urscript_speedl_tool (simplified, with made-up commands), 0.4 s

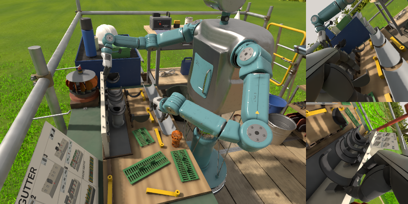R -278 509 1003, -29 95 -6, 24 1 -97, 6, tips 15 31 124, 15 60 125, 7 44 63. L 42 553 702, -12 97 23, 45 26 -85, 63, tips 15 -7 125, 21 -86 125, 4 -86 125. Base. Camera 1456, 2 57 82, 100 -4 0

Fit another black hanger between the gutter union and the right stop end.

right: speedl(in_tool([0.007, 0.001, 0.025, 0.00, 0.00, 0.00]), a=5)
right: rq_move(255)
right: set_thumb([0.000, 0.000, 0.000])
right: set_index([0.000, 0.000, 0.000])
right: set_middle([0.000, 0.000, 0.000])
left: speedl(in_tool([0.000, 0.000, 0.000, 0.00, 0.00, 0.00]), a=5)
left: rq_move(86)
left: set_thumb([0.000, 0.000, 0.000])
left: set_index([0.000, 0.000, 0.000])
left: set_middle([0.000, 0.000, 0.000])
set_base([0.000, 0.000, 0.000])
